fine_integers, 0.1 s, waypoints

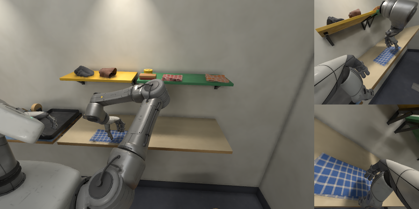R 591 -79 54, 3 -12 -99, 91 -40 7, 58, tips 12 14 134, 25 88 135, 7 88 136, -12 89 132. L 495 246 122, 6 -26 -96, -89 43 -18, 41, tips 14 -22 134, 25 -80 135, 7 -80 135, -11 -80 131. Base. Camera -194 -364 622, 91 4 -42, 5 -100 2
59056,-7860,5377,25362,16490,-628,5827,1249,1360,13432,2501,8798,13522,677,8816,13554,-1180,8896,13166,49484,24599,12150,15843,-25855,3977,4144,1392,-2211,13379,2482,-7985,13517,667,-7966,13502,-1145,-7990,13110,0,0,0

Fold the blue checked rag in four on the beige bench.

60095,-6304,5288,26612,15070,-473,5844,1274,1333,13433,2498,8817,13523,673,8823,13551,-1176,8914,13167,49474,24605,12151,15838,-25849,3988,4182,1361,-2218,13379,2504,-8026,13524,669,-7962,13505,-1143,-7994,13107,24,0,1
